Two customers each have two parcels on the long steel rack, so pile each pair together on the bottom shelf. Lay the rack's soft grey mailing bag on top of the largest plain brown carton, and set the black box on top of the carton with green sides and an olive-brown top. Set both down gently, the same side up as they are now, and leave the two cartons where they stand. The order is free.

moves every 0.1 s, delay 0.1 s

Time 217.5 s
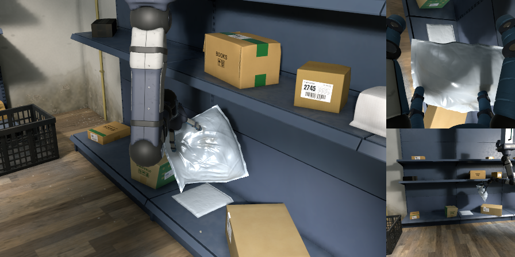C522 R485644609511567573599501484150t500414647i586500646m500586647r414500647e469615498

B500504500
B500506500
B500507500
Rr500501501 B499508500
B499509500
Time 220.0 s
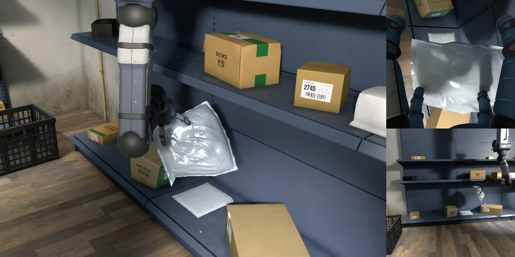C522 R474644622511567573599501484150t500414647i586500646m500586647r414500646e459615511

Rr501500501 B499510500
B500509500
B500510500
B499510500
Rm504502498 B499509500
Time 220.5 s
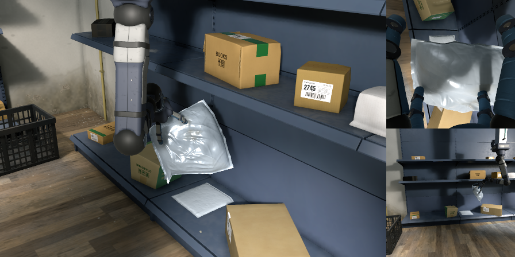C522 R471644626511567573599501484150t500414647i586500646m500586647r414500647e455615515

B499508500
B500508500
B500507500
Rm503504499 B500505500
B499504500
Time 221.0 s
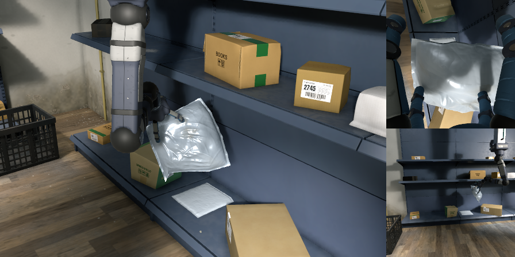C522 R468644630511567573599501484150t500414647i586500646m500585646r414500647e452615519

Rr500501500
Rm504502499
Rr500501499 B500501500
B500503500
B500504500
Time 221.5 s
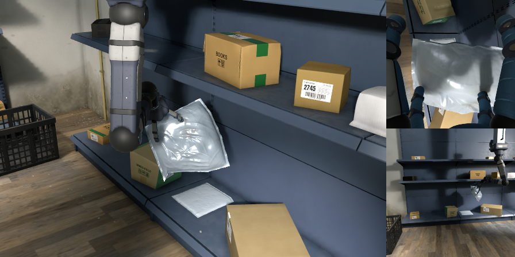C522 R468644631511567573599501484150t500414647i586500646m500586646r414500647e452615520

Rm504502500r500501500 B500505500
B500507500
Rm505502500 B499508500
B499509500
Rm505502499 B499510500
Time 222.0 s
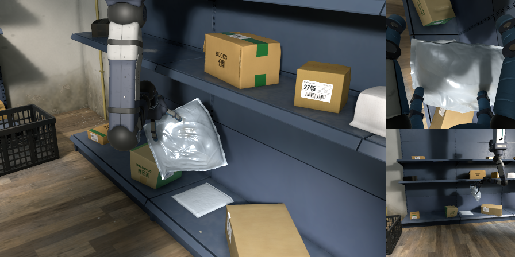C522 R466644633511567573599501484150t500414647i586500646m500586647r414500646e450615522

B499510500
B499510500
B500510500
Rm504503498 B500509500
Rr501501501 B499509500
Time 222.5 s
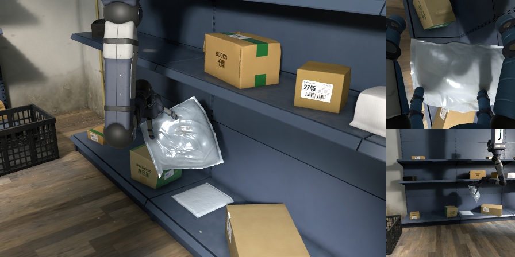C522 R462644638511567573599501484150t500414647i586500646m500586647r414500646e446615527

B499508501
B499507501
B500506500
B500505499
B500503500
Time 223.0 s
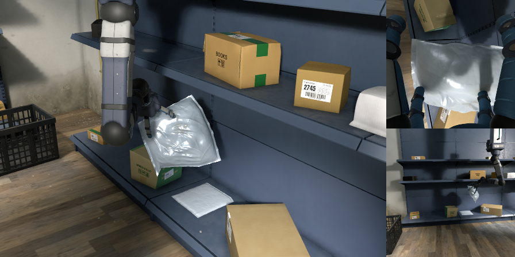C522 R459644641511567573599501484150t500414647i586500646m500586647r414500647e444615530

Rr500501500
B500501500
Rm503503498 B500502500
B500503500
B499505500
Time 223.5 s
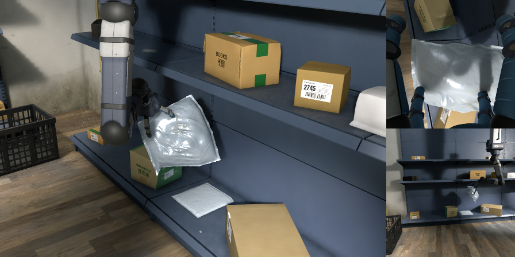C522 R459644642511567573599501484150t500414647i586500646m500586646r414500647e443615531

B499506500
Rm504502499r499500500 B499507500
Rm504502500 B500508500
B500509500
Rr501500500 B499510500
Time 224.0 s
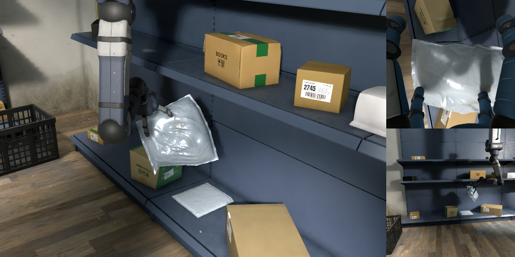C522 R456644644511567573599501484150t500414647i586500646m500586646r413500647e441615534

B499510500
Rm504502499 B499510500
B499510500
B499510500
B500509500
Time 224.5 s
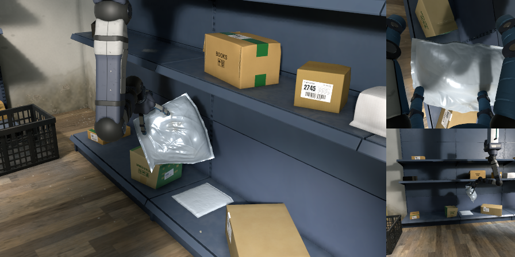C522 R453644649511567573599501484150t500414647i586500646m500586647r414500647e437615538

B500508500
B500506500
B499505500
B499504500
hold
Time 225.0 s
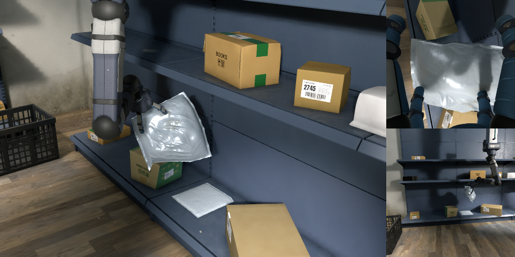C522 R451644652511567573599501484150t500414647i586500646m500586647r414500647e435615541

Rr500501500
B500501500
B500503500
B500504500
B500505500
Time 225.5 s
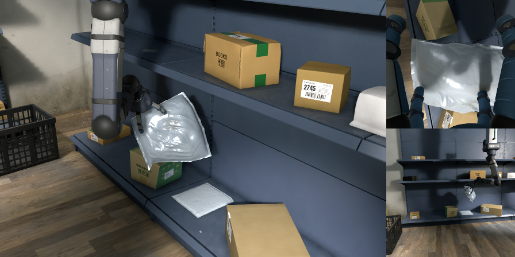C522 R450644653511567573599501484150t500414647i586500646m500586647r414500647e434615542

B500507500
Rr500501500 B499508500
Rm505503498 B499509500
B499510500
B499510500
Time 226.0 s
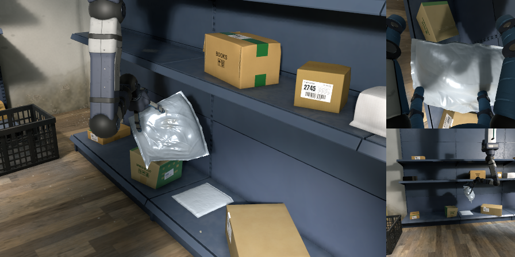C522 R447644656511567573599501484150t500414647i586500646m500586647r414500647e432615545

B499510500
Rm504503499 B500510500
B500509500
B499509500
B499508500
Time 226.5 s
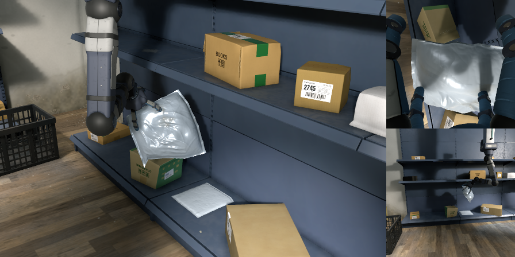C522 R444644660511567573599501484150t500414647i586500646m500587646r414500647e428615549

B499507500
B500506500
B500505500
B500503500
hold
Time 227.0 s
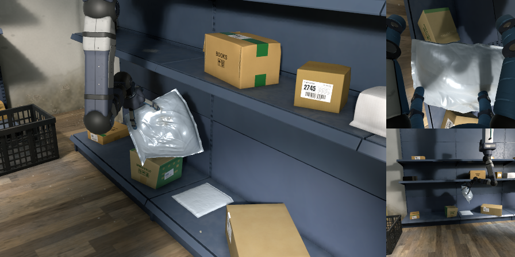C522 R442644663511567573599501484150t500414647i586500646m500586646r414500647e426615552

Rm503502500 B500501500
B500502500
B499503500
Rm504501499 B499505500
B500506500
